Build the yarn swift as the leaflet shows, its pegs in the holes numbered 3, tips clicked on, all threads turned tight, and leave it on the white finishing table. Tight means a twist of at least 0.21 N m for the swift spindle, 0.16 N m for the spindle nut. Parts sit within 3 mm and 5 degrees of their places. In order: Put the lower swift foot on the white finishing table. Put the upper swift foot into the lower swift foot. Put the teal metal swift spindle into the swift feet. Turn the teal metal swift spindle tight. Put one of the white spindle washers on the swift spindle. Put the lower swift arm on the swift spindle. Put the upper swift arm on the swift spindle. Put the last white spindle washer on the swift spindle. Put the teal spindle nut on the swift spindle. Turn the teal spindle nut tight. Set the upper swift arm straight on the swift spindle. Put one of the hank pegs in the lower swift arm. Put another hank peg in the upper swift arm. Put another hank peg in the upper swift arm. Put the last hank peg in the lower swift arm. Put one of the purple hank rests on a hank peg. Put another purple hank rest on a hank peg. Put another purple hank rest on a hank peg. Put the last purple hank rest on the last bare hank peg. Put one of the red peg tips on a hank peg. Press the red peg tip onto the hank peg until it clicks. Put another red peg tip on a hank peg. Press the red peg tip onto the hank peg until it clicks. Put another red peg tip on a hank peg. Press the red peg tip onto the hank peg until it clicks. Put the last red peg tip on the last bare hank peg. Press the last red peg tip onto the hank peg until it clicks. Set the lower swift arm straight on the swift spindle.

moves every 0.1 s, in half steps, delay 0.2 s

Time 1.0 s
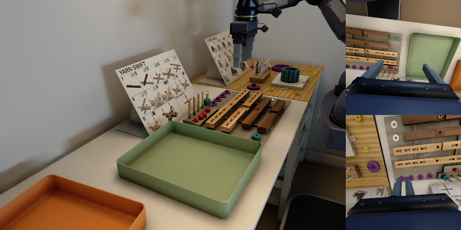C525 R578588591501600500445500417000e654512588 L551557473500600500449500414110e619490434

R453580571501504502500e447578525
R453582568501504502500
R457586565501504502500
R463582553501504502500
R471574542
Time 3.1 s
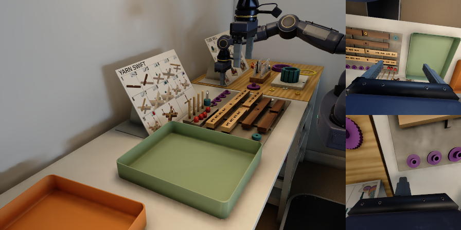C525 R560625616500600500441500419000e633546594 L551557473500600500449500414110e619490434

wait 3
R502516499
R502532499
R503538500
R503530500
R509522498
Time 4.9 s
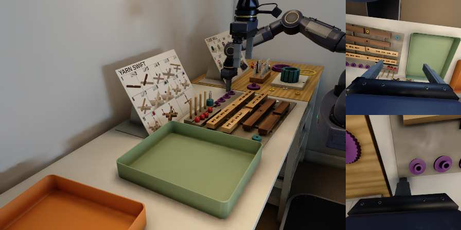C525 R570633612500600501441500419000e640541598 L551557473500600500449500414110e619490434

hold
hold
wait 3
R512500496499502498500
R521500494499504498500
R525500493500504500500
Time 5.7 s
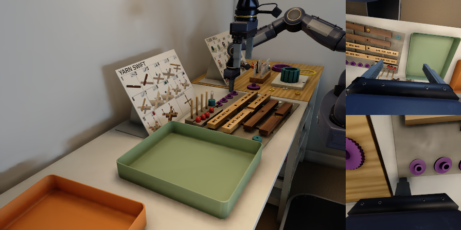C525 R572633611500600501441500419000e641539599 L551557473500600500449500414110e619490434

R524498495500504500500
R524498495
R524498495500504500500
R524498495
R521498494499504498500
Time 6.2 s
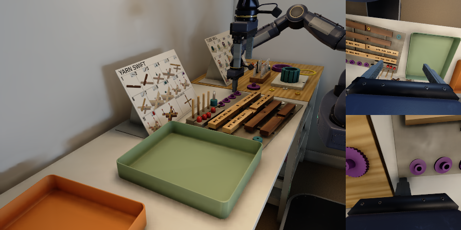C525 R577633610500600501438500421000e645536600 L551557473500600500449500414110e619490434

R515498496
hold
R504500499
hold
hold
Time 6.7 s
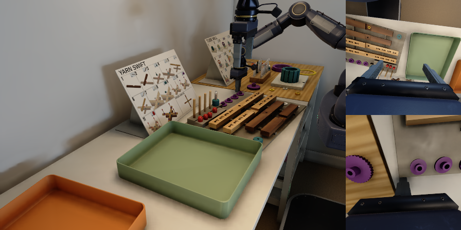C525 R581633609500600500436500423000e647533600 L551557473500600500449500414110e619490434

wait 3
R497488502
R495474506
R495450506
R505432504
R529416505501502502500
R557412509500504500540
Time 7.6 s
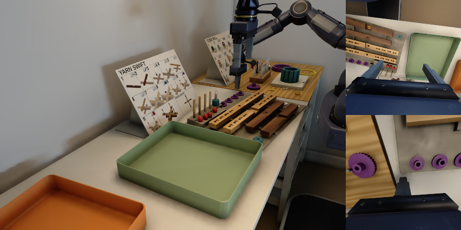C525 R580626611500600500436500423000e647531600 L551557473500600500449500414110e619490434

R582416513500508500540
R595428516500508500540e589438498
R603438517500508500540
R609446518499510498540
R613450520499510498540
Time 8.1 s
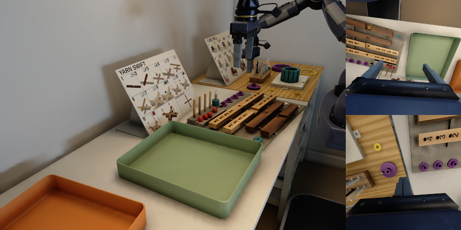C525 R598606613499600501432500427008e665514598 L551557473500600500449500414110e619490434

R616454520499510498540
R614460519500510500540
R617466519500510500540
R618470521499510498538
R617474519499510498500
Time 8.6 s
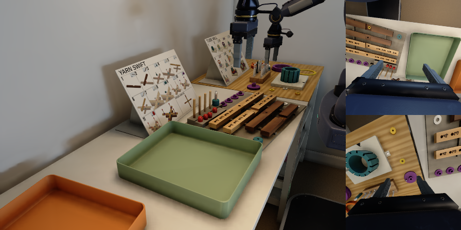C525 R627594618499600501426500433080e689500590 L551557473500600500449500414110e619490435

R618478521500510500500
R614486519500510500500
R605498516499510498500
R585508513499508498500
R560518510500506500500
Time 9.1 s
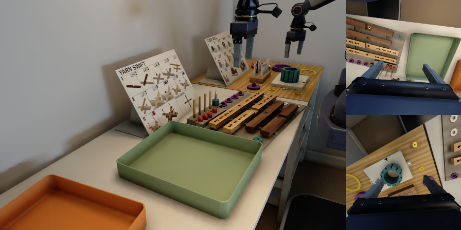C525 R658589623499600500420499440110e705492575 L551557473500600500449500414110e619490435

R536522505
R518516501
hold
R502500499
hold
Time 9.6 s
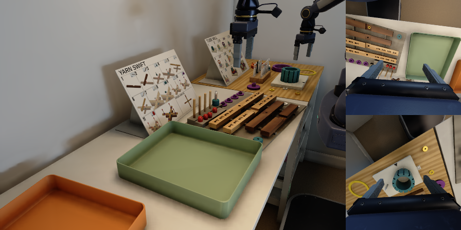C525 R669593625499600500418499443110e708491572 L551557473500600500449500414110e619490435

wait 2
R502494499 L502496499
R502482499e501484502 L502484499e500484500
R502466499e501466504 L502466499e500466500
R502452499e501454502 L500450497e500454500
R502446499e500454497 L502444496e500456500
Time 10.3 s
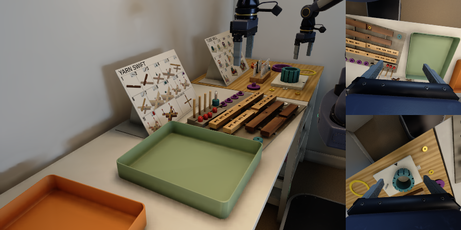C525 R669590625499600500418500443110e708490572 L551554473500600500449500414110e619489435

R502448499e500456497 L502448499e500458500
R502454499e500458500 L502454499e500458500
R502460499e500460503 L502460499e500458500
R502460499e500458503 L502460499e500458500
R502466499e498458507 L502466499e500456500
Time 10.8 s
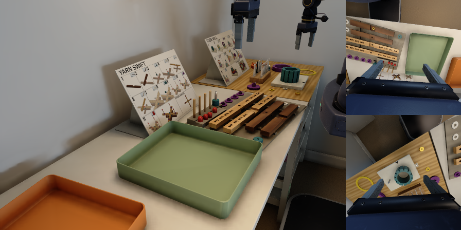C525 R669578625499600500418500443110e708478571 L551541473500600500449500414110e619478435

R503482498e498474507 L502482499e498472501
hold
hold
hold
hold
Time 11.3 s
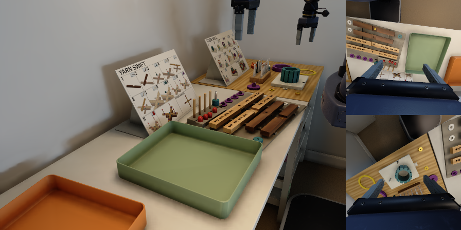C525 R669573625500600500418500443110e708471573 L551536473500600500449500414110e619469435

hold
B500507503
B501520509
R498496494 B502536516
R494494489502500499500 B503549521
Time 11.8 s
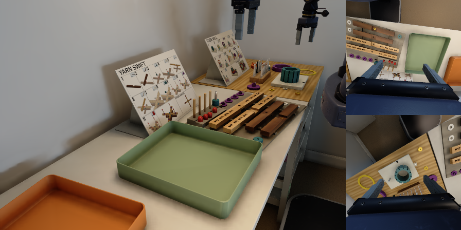C525 R668573625499600500418499442110e707471572 L551536472500600500450500414110e619470434

B503556524
B503555524
B502548521
B502535516
B501519509
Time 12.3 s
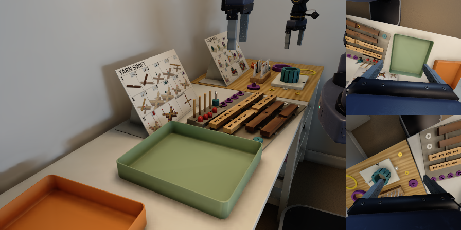C525 R642572600500600500423500436110e688471553 L538536438500600500457500410110e610469409

B502507504
B506507504
B513513507
B519521511
B525528515
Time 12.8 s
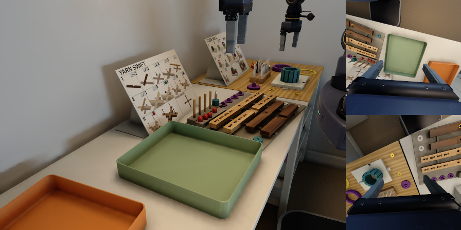C525 R633573592499600500425499434110e676471544 L534535428500600500460500409110e604469397

B530535518
B535539521
L500500497 B538543523
B542547526
B545551527
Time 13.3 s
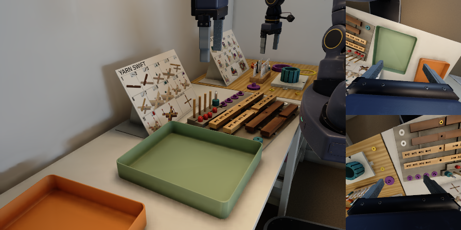C525 R604572580500600500429500429110e655471537 L515536410500600500465500406110e591470386

B546553528
B546553528
B547553529
R506498501 B547554529
B544551527
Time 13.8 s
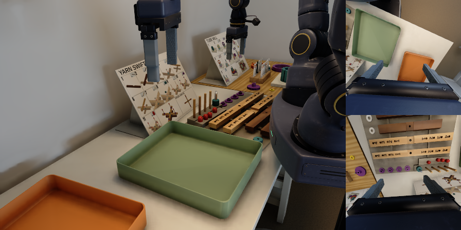C525 R560572558500600500437500422110e616471520 L489536379500600500475500403110e567469364

B541547525
B539544524
B533538521
B529533518
B524526514
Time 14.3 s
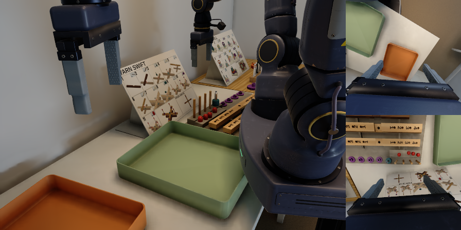C525 R521572533500600500445500417110e579471500 L466536348500600500484500401110e546469339

B518519510
B512513507
hold
hold
hold
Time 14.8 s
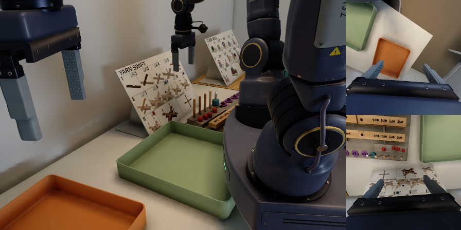C525 R504572521500600500448500415110e562471488 L458536334500600500488500401110e536469327

hold
hold
hold
hold
hold
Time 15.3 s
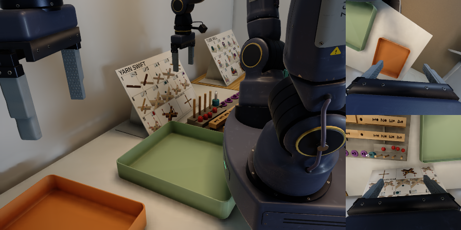C525 R504572521500600500448500415110e561471488 L458536334500600500488500401110e535469326

R504484512
R507470530
R515468564
R521478594
R524492615
R527502622
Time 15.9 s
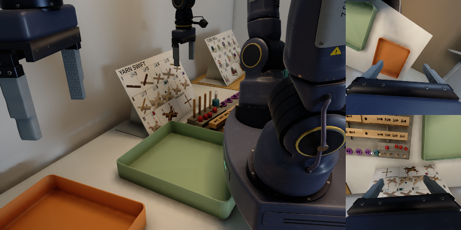C525 R506568528500600500448500415110e561471488 L458536334500600500488500401110e535469326

R529512624
R529518624
R526526621
R525532619
R527538618
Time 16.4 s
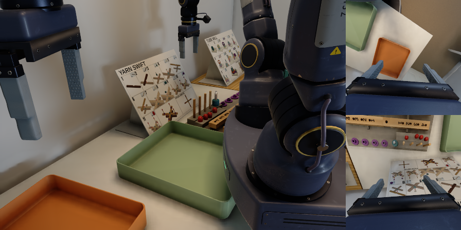C525 R513570563500600499448499415110e553482506 L458536334500600500488500401110e535469326

R527546618e485588579
R522558609
R520570596
R515584566
R508592534503502500500
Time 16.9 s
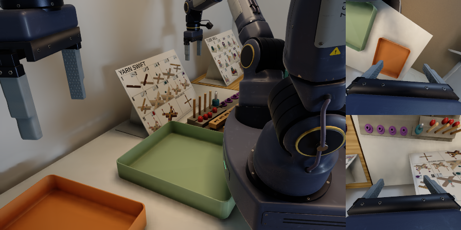C525 R519580591500600499448499415110e549500522 L458536334500600500488500401110e536470326

R501588512
R501578502
R502560499
R500542497
R500520497
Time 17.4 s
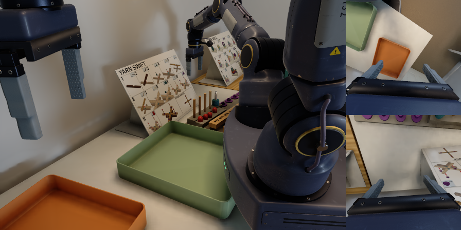C525 R521603601500600500447500415110e547518531 L458536334500600500488500401110e535470326

hold
hold
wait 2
R500498497
R499496496
hold
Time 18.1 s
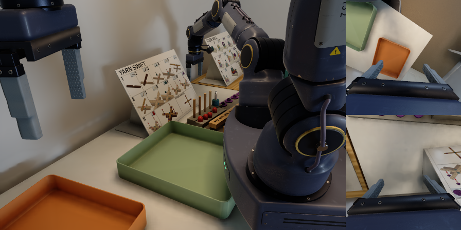C525 R521609601500600500447500415110e546521532 L458536334500600500488500401110e536470326

hold
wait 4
R497498490
R493498480
R489496476
R489498476
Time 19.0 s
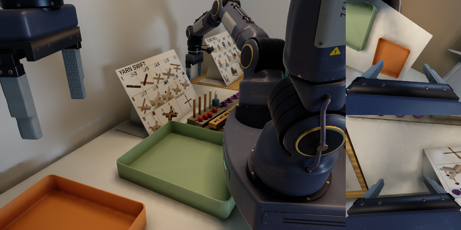C525 R520609600500600500447500415110e546520532 L458536334500600500488500401110e535470326

R487498477
R486498475
R487496477
R492496479
R495498486
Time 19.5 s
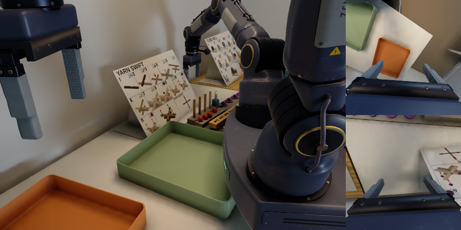C525 R516609594500600500447500415110e545514529 L458536334500600500488500401110e535470326

hold
hold
hold
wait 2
R496498488
R489498476
